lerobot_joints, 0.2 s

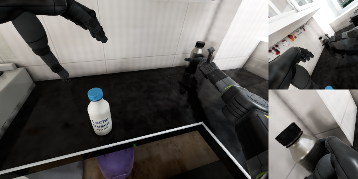R joints 85 46 -72 26 -144 7 -57, 773 -632 95, 96 20 -21, 22 -98 3, 96, tips 15 -13 123, 21 106 124, 4 106 125, -13 106 122, -27 102 104. L joints 146 48 -94 117 113 -41 23, 384 12 319, 25 -40 -88, -47 75 -47, 90, tips 15 6 124, 21 -99 125, 4 -99 125, -12 -100 122, -28 -99 105. Torso joints 210. Camera 144 -25 407, 75 -23 -62, -26 -96 3
{"right_j1.pos": 85.4, "right_j2.pos": 45.8, "right_j3.pos": -71.9, "right_j4.pos": 26.1, "right_j5.pos": -143.6, "right_j6.pos": 7.1, "right_j7.pos": -57.0, "right_grip.pos": 100, "right_thumb_x.pos": 15.1, "right_thumb_y.pos": -12.7, "right_thumb_z.pos": 122.7, "right_index_x.pos": 20.9, "right_index_y.pos": 105.7, "right_index_z.pos": 124.2, "right_middle_x.pos": 3.9, "right_middle_y.pos": 106.3, "right_middle_z.pos": 125.4, "right_ring_x.pos": -12.9, "right_ring_y.pos": 106.5, "right_ring_z.pos": 121.8, "right_little_x.pos": -27.2, "right_little_y.pos": 101.8, "right_little_z.pos": 103.6, "left_j1.pos": 146.0, "left_j2.pos": 47.9, "left_j3.pos": -93.6, "left_j4.pos": 117.0, "left_j5.pos": 113.0, "left_j6.pos": -41.0, "left_j7.pos": 23.2, "left_grip.pos": 94, "left_thumb_x.pos": 14.6, "left_thumb_y.pos": 6.1, "left_thumb_z.pos": 124.2, "left_index_x.pos": 21.2, "left_index_y.pos": -99.3, "left_index_z.pos": 125.4, "left_middle_x.pos": 3.5, "left_middle_y.pos": -99.2, "left_middle_z.pos": 125.0, "left_ring_x.pos": -12.5, "left_ring_y.pos": -100.1, "left_ring_z.pos": 122.1, "left_little_x.pos": -28.1, "left_little_y.pos": -99.4, "left_little_z.pos": 104.8, "t1.pos": 209.8}

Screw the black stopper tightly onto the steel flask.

{"right_j1.pos": 79.5, "right_j2.pos": 51.6, "right_j3.pos": -61.8, "right_j4.pos": 37.7, "right_j5.pos": -154.1, "right_j6.pos": 12.1, "right_j7.pos": -51.7, "right_grip.pos": 100, "right_thumb_x.pos": 15.0, "right_thumb_y.pos": -12.4, "right_thumb_z.pos": 123.0, "right_index_x.pos": 20.9, "right_index_y.pos": 105.9, "right_index_z.pos": 123.8, "right_middle_x.pos": 3.9, "right_middle_y.pos": 106.1, "right_middle_z.pos": 125.1, "right_ring_x.pos": -12.8, "right_ring_y.pos": 106.9, "right_ring_z.pos": 121.9, "right_little_x.pos": -27.8, "right_little_y.pos": 103.7, "right_little_z.pos": 102.2, "left_j1.pos": 146.1, "left_j2.pos": 47.8, "left_j3.pos": -93.6, "left_j4.pos": 117.1, "left_j5.pos": 113.0, "left_j6.pos": -41.0, "left_j7.pos": 23.4, "left_grip.pos": 94, "left_thumb_x.pos": 14.7, "left_thumb_y.pos": 6.0, "left_thumb_z.pos": 124.2, "left_index_x.pos": 21.2, "left_index_y.pos": -99.3, "left_index_z.pos": 125.4, "left_middle_x.pos": 3.6, "left_middle_y.pos": -99.4, "left_middle_z.pos": 125.0, "left_ring_x.pos": -12.5, "left_ring_y.pos": -100.3, "left_ring_z.pos": 122.1, "left_little_x.pos": -28.0, "left_little_y.pos": -99.0, "left_little_z.pos": 105.0, "t1.pos": 209.8}
